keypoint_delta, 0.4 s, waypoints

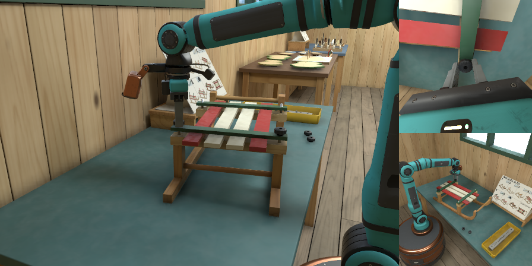R -58 285 930, 0 100 0, 9 0 -100, 30. Camera 482, 0 33 95, 100 0 0

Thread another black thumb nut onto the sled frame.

R501501498535500477463501526
